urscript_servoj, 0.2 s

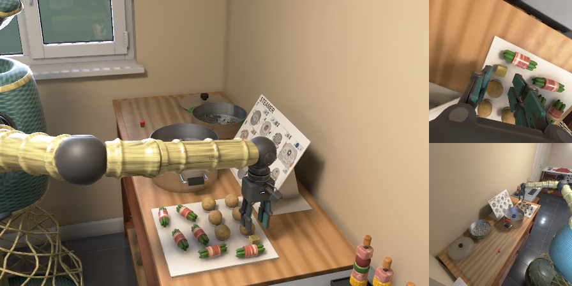R joints 115 47 55 79 -70 -78 -83, 865 -414 91, 0 1 -100, -95 -30 0, 44. Torso joints 578. Base. Camera 598 -1535 927, 11 88 -45, 99 -11 3
servoj([2.0075, 0.8182, 0.9657, 1.3744, -1.2147, -1.3647, -1.4485])
rq_move(154)
set_torso([0.578])
set_base([0.000, 0.000, 0.0000])

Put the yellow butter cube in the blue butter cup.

servoj([1.9950, 0.8179, 0.9552, 1.3746, -1.2237, -1.3399, -1.4576])
set_base([0.000, 0.000, 0.0002])
